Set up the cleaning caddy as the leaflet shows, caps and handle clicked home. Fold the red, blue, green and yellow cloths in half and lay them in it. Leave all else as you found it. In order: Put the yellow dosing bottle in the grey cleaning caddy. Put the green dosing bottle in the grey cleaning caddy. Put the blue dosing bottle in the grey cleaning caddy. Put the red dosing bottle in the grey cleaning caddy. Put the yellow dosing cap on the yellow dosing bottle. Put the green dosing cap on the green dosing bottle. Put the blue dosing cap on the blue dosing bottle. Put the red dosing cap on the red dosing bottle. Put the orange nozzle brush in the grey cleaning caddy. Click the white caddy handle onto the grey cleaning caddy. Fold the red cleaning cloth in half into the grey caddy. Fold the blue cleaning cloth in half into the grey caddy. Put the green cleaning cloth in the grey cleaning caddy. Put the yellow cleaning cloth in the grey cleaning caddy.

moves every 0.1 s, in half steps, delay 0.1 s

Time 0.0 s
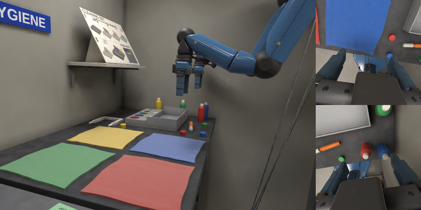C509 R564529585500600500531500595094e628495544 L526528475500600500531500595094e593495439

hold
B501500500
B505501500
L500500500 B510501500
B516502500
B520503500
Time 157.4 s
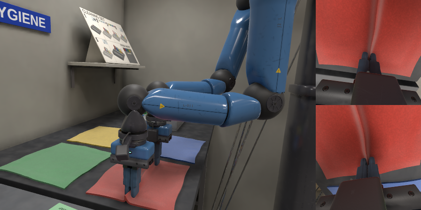C509 R500579415500600499405500531005e564512463 L486580372501600500595499469005e565519382

hold
R500504502502500500490 L500502500500500500490
hold
hold
hold
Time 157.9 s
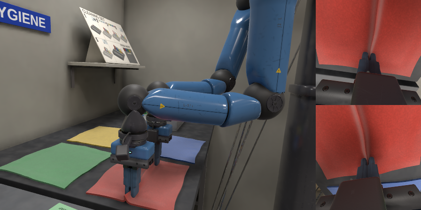C509 R500579415500600500405500531004e564512463 L486580372500600500595500468004e565519382

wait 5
R500498502 L500496500
R500492502 L500490500
R500480500 L500478500
R502466500 L500466500
R502458500 L500458500
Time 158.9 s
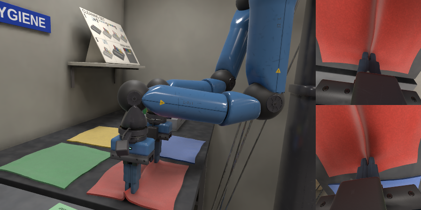C509 R500575415500600500405500531004e564512463 L486575372500600500595500468004e565519382

R502454500 L500454500
R500452500 L500452500
R500452502 L498450500
R500450502 L498450502500500502500
R498448502502500502500 L499450504502500502500
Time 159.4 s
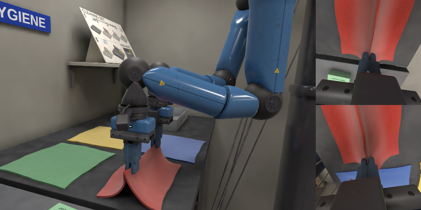C509 R500560416499600500405499531004e564512463 L486560372499600500595501468004e564519382

R497448506 L499448506502500502500
R496448512501500504500 L496448510501498504500
R490450527504500511500 L490452525504498511500
R485454540505500517500 L483454540505500517500
R481458552507500519500 L479456551507500519500
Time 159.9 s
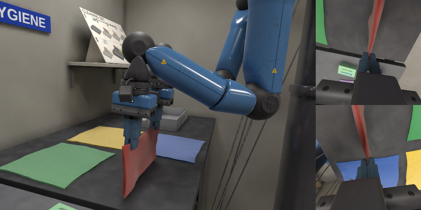C509 R497548421491600502405491531004e565513464 L483548377491600502595509469004e563519382

R479462557509500520500 L479460557509500522500
R480464562509502522500 L482464562509500522500
R485466565509500522500 L485466565509500522500
R489468569507500519500 L489468569507500519500
R494470572507500519500 L494470572507500519500
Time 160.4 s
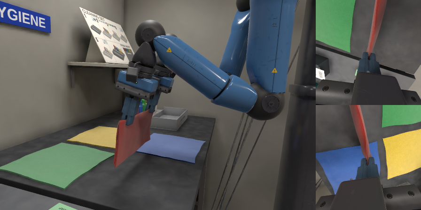C509 R493538438473596508409472530004e571516471 L479538395473596508591528470004e565519381

R497474566507500517500 L497472566507500517500
R499478557506500515500 L499478557506502515500
R499486540504500511500 L499486540504502511500
R498492524 L498490524
R498496510502502502500 L498494510502500502500
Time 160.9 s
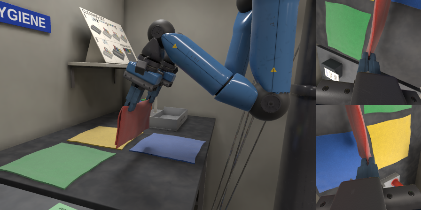C509 R492533452462592512413461528004e577517476 L478532409462592512587540471004e566519379

R500498502
R500500500502500502500
hold
L502500500
hold
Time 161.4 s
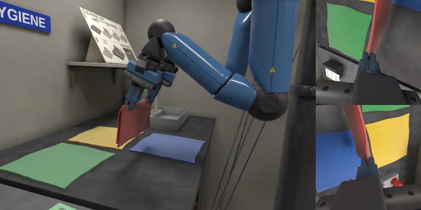C509 R492533452462591512413460528004e577518476 L478533409462592513587540471004e566519379

hold
hold
hold
hold
hold
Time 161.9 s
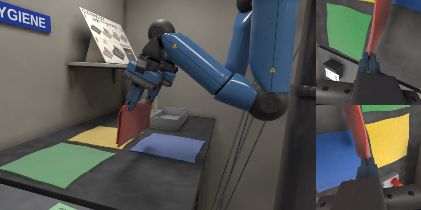C509 R492533452462592512413460528004e577518476 L478533409462592513587540471004e566519379

hold
hold
B500493500
B500482500
L501498504500500502500 B500469500
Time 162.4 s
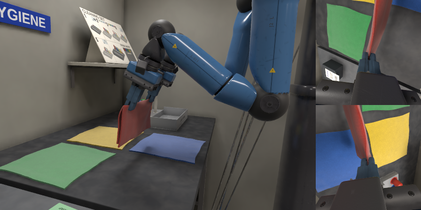C509 R493533456462592513413460528004e578518480 L479533412462592513587540471004e567519382

R504498511 B500460500
B500452500
B500448500
B500447500
B500449500
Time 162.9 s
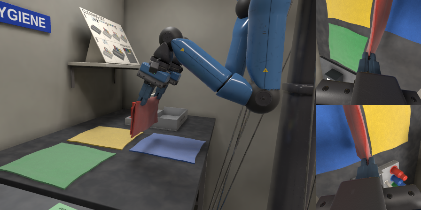C509 R502533483462592512413460528004e586518504 L488533440462592512587540471004e575519407

B500453500
B500461500
B500470500
B500481500
hold
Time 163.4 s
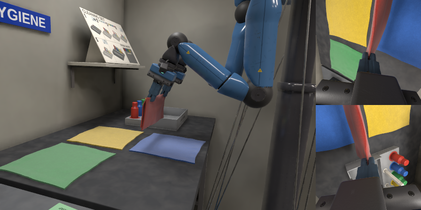C509 R508533500461592512413460529004e592518523 L494532457462592512587540471004e581519425

hold
hold
hold
hold
hold
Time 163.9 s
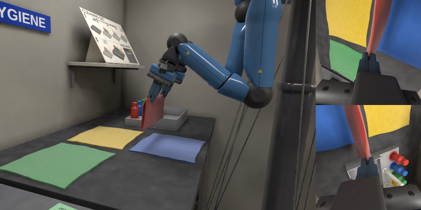C509 R507533498462592512413460528004e592518523 L493533455462592513587540471004e581519425

hold
hold
hold
hold
hold
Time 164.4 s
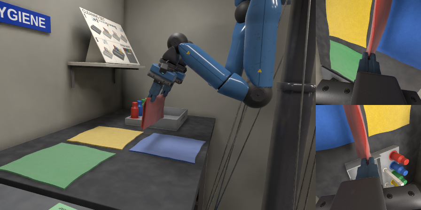C509 R507533498462592512413460528004e592518523 L493533455462592513587540471004e581519425

hold
R502500511 L502498511
R505500521 L505500521
R506498537 L506500537
R507498554 L508498552
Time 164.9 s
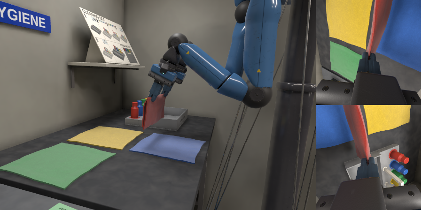C509 R508533505462592512413460528004e594518525 L494533461462592512587540471004e580519425

R511500567 L511498567
R512500577 L514500577
R511500581 L513500579
R511500579 L511498579
R512500577 L511500579
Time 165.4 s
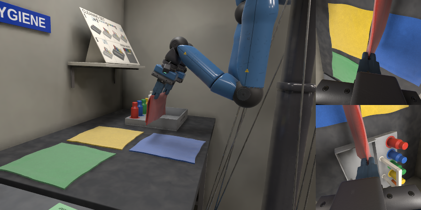C509 R511533524462592512413460528004e601519529 L497533480462592512587540471004e573519429

R511500579 L511500579
R510500579 L510498579
R507500580 L508498578
R505500580 L505500580500500498500
R503500580500500498500 L503500580
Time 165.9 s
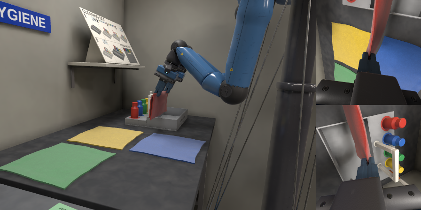C509 R513533545462592512413460528004e604519531 L499533502462592512587539471004e565518440

R501500579 L501500579500502498500
R499500579 L501500579
R499500579502500498500 L501500579500500498500
R501500579500500498500 L501500579
R501502579500502498500 L501502579500500498500
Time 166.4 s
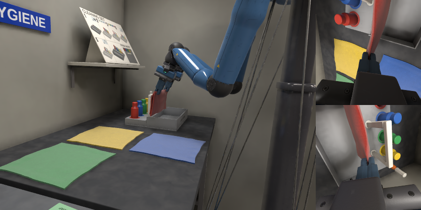C509 R513533570464593511412462528004e598519534 L500533526465593511588537471004e557513456

R500504577500502498500 L502506577
R501510569500500498500 L501510567501500496500
R503514557499500496500 L503514555
R504514537 L504512537501502496500
R503508521500500498500 L503510521
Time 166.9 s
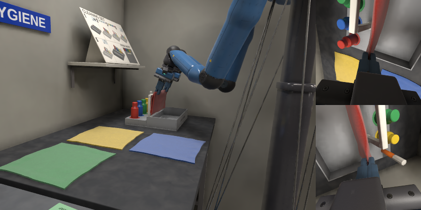C509 R513536585467594510411465529004e593517540 L500536541468594511589534470004e554508467

R503504509 L501504508
L502500500500500500500
hold
L500500500
hold
hold
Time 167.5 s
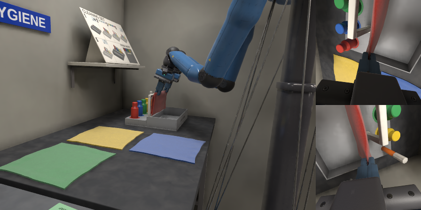C509 R513537586467594510411466529004e592517540 L500537542468594511589534470004e553507468

hold
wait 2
R500500500
R500506500 L500504500
R500512500 L500512500
R502524500 L500526500
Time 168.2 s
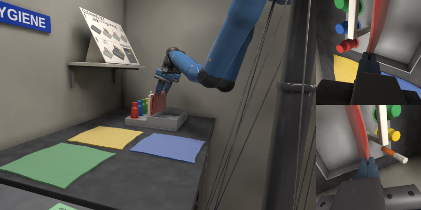C509 R513538586467594510411466529004e593517540 L500538542468594511589534470004e553507468

R502534502 L500536502500498500500
R504542501 L502544502
R506546501500502498500 L504546501500500502500
R512542498 L509540497
R517534495 L515532496
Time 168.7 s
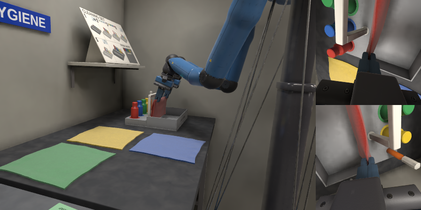C509 R514549586468594510410467530004e597518538 L501549542468594510589534471004e555509466

R521528493 L521530493
R524528492 L524530492500500498500
R524528492500500498500 L526528490
R526528492499500496500 L526528490499500496500
R526530492499500496500 L526528492499500496500
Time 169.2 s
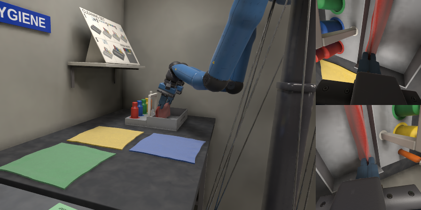C509 R520557584469595510410468530004e603519533 L507557540469595510590533471004e558511462

R526530492499500496500 L526530492499500496500
R526530492499500496500 L526530490499500496500
R528528490499500496500 L526528490499500496500
R526528492499500494500 L526528492499500494500
R524528492497500491500 L524528492497500493500
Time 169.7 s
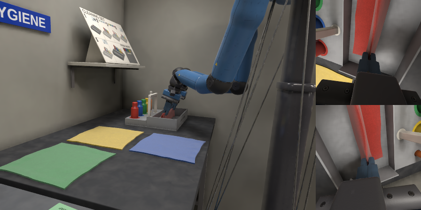C509 R528565582473596509409472530004e608519530 L514565538473596509591529470004e561513459

R521528493497500491500 L522528491497500493500
R521528493497500493500 L522528491497500491500
R519524493499500494500 L519524493497500491500
R517522495499500494500 L517520495
R513518496499500496500 L513518496499500496500
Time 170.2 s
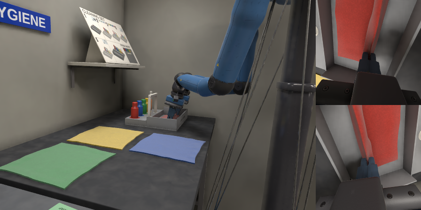C509 R533573580479598507407478530004e610519529 L519573536479598507593522470004e562513458

R511514498 L509514497
R507510497498500498500 L507510497
R504508499 L505508497
R502508500
hold
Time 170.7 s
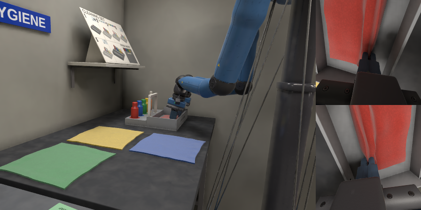C509 R535575579480598506407479530004e611519528 L522575536480598507593521470004e562513458

hold
R500508502
L498506500498500498500
R502506500501500496500
R502504500499500494500 L500504500499500496500
R500502500497500493500 L500500500497500493500
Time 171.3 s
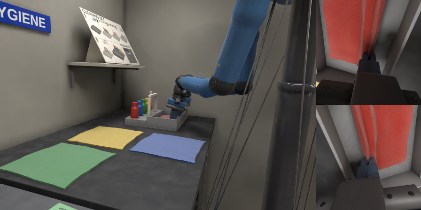C509 R536575579482598506407481530004e610519528 L522575536481598506593520470004e562513458

R500496502497502491500 L500494500495500491500
R504494501496502487500 L504492499496500487500
R506492499494500485500 L506492499496500485500
R509494497494500485500 L509494497496500487500
R509496495496500487500 L509496495494500487500
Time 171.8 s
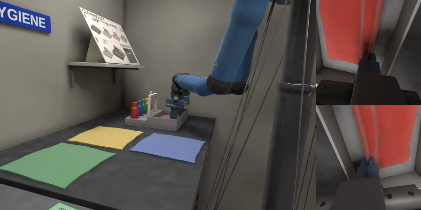C509 R537573579492600503405492531004e606519531 L523573535491600503595509469004e560512460

R511498496496500487500 L509498495494500487500
R509500497496500489500 L509500497496500487500
R504500499497500491500 L507500497497500491500
R504500499499500494500 L502500498499500496500
hold
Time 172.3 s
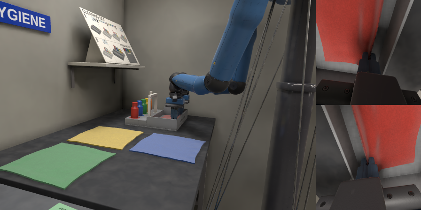C509 R539573578501600500405500531004e604519533 L525573535500600500595500469004e558511462

hold
hold
R500500500
R500500500500500500512 L500500500500500500512
R498500502 L498500500
R496500501 L498500502
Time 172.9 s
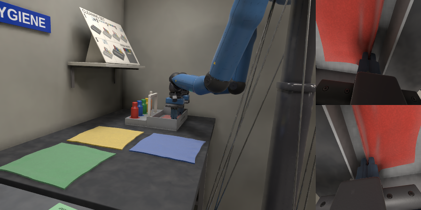C509 R539573578500600500405500531008e604519533 L525573535500600500595500469004e558511462

L498500502
hold
hold
R500496500 L500494500
R500490500 L500490500
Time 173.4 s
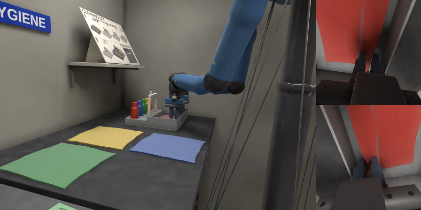C509 R538573579501600500405501531016e603519533 L524573535500600500595500469016e558511462

R500484500 L500484500
R500476500 L500476498
R500470500 L500470500
R498466500500500500505 L500466500500500500505
R496460497 L496460497
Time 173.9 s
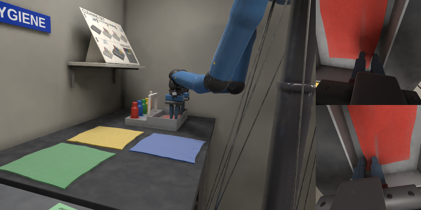C509 R538567579501600500405501531016e603519534 L524567535500600500595500469016e558511462

R495456495500500500510 L493456495500500500510
R493456493 L491456492
R491460492 L493460495
R493470495 L495470495
R496482497 L496482497
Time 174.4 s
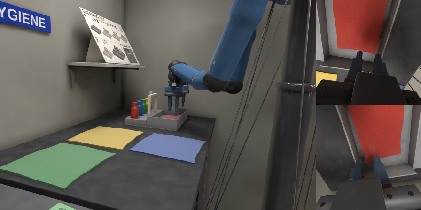C509 R536556577500600500405500531026e600519535 L522556534500600500595500469026e557511462

R500492500 L498492500
R500498500498500500503 L500498500498500500503
hold
R500500500500500500500
hold
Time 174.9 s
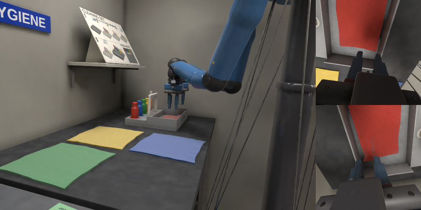C509 R536554577501600500405501531026e600519535 L522554533500600499595500469026e557510463

hold
hold
hold
hold
hold
R500498490 L498498489
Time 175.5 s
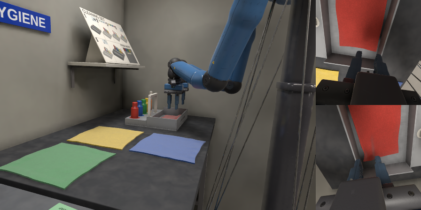C509 R536554577501600500405501531029e600519535 L522554533500600499595500469029e557510463

R498498477 L496498477
R493498458 L491498458
R490498440500502500504 L486498439500500500504
R488498425 L484498424500502500500
R488498415500502500505 L481498416500502500505
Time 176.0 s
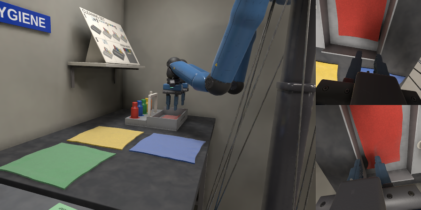C509 R534554562501600500405501532029e603519532 L519554518500600500595500468029e559514453

R486498413 L482500414500502500500
R488500411498502500506 L484502412
R490502411 L486504413500502500500
R490504411 L486506413
R488506411500502502500 L486508413498502500500
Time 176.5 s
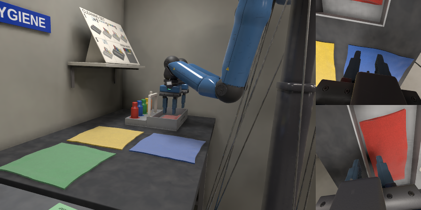C509 R531554540501600500406501533035e606519531 L515555496500600501594500467034e565518438

R488506411 L486508413498502500503
R490504411498502500500 L486506415
R490504411498504500503 L486506415498502500504
R488506411 L486508413
R488506411498502500504 L486510413500502502500
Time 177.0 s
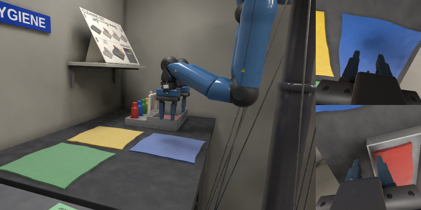C509 R528556513501600501407500536035e603519530 L511557469501600500594499465038e574519428

R490510413 L488512415500502502500
R488516415 L488518415
R487528417 L489526417498502500500
R487536421 L490532423
R489538431 L493534434
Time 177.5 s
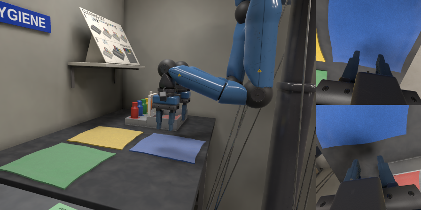C509 R526562492501600501407501536039e596518525 L508563449501600500593499464038e583519425

R491534442 L493532444
R493524458498502502500 L494524461
R496514477 L498514477
R498506489 L500506490
hold
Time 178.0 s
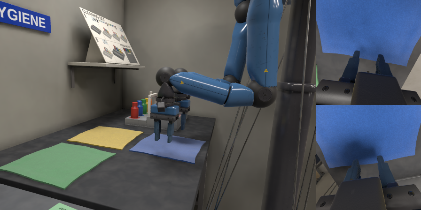C509 R524568482501600500407501537039e593518522 L507568439501600500593499464038e585518426

R500500500
hold
hold
R500506500 L500504500
R500514502 L498512500
R502524502 L498526500
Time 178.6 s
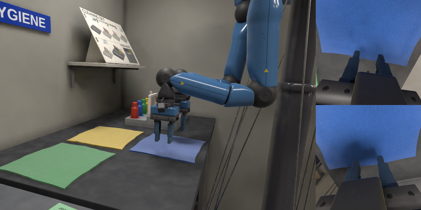C509 R524570482500600500407501537039e593518522 L507570439501600500593499464038e585518426

R502534502502498500500 L498536502500500502500
R500538502 L500538502
R500534502 L500534502
R500524502 L500524500
R502514502 L500514500
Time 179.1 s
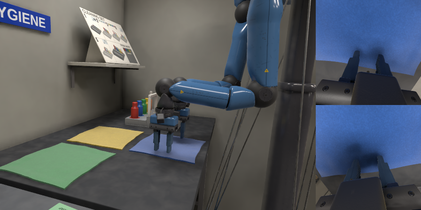C509 R524579483500600501407500536039e593518522 L507579440500600500593500464038e586518426

R500508500 L500506500
R500504500 L500502500
L500502500
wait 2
R500502500500500500495 L500502500500500500496
hold
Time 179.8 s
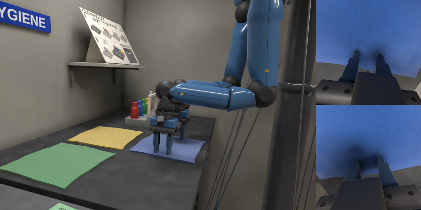C509 R524580483500600500407500536039e593518522 L507580440500600500593500464038e586518426

R500504500
hold
hold
hold
R500502500500500500495 L500502500500500500495
hold
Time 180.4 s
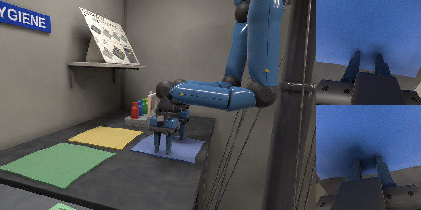C509 R524580483500600500407500536030e593518522 L507580440500600500593500464030e586518426

hold
hold
R502502500500500500494 L500502500500500500495
hold
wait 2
R500504500500500498496 L500502500500500500495
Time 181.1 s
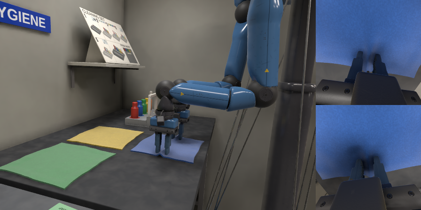C509 R524580483500600500407500536024e593518522 L507580440499600500593500464025e586518426

hold
R500502500500500500500
hold
R500502500500500500494 L500502500500500500494
hold
hold
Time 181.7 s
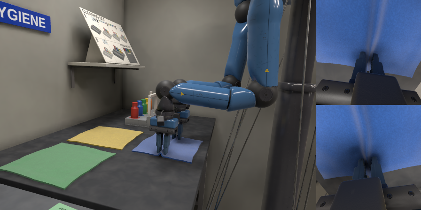C509 R524580483500600500407500536015e593518522 L507580440499600500593501464015e586518426

hold
R500502500500500500497 L500502500500500500497
R500502500500500500497
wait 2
R500504500500500500494 L500502500500500498494
R500504500500500500494 L500502500500500498494
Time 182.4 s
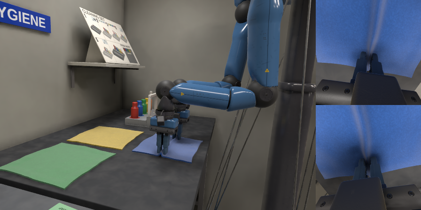C509 R524580483500600500407500536006e593518522 L507580440499600500593500464006e586518426

L500502500500500500500
hold
hold
R500502500500500500490 L500502500500500500490
hold
hold
